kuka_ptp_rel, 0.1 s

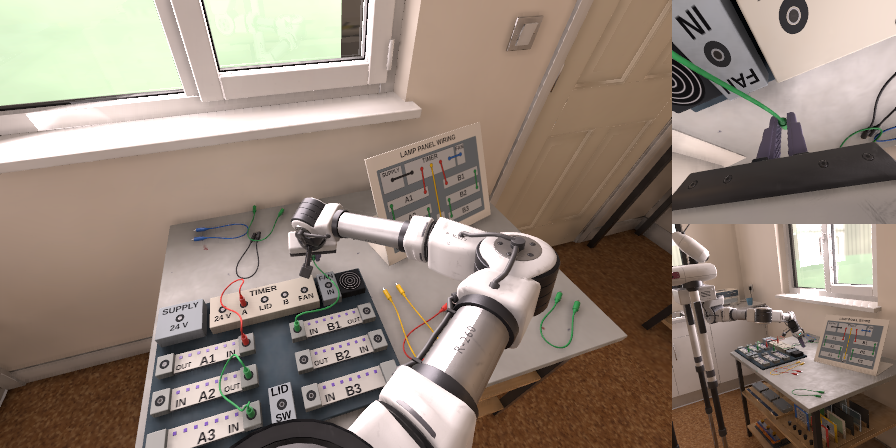R joints 66 90 -105 109 -112 65 59, 770 -112 47, 33 -5 -94, 17 99 1, 10. Torso joints 603. Base. Camera 249 -23 669, 70 -20 -69, -28 -96 0

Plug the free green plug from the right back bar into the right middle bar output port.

PTP_REL {A1 -0.18, A2 1.19, A3 1.81, A4 -0.04, A5 4.79, A6 3.57, A7 2.16}
GRIP(0.2)
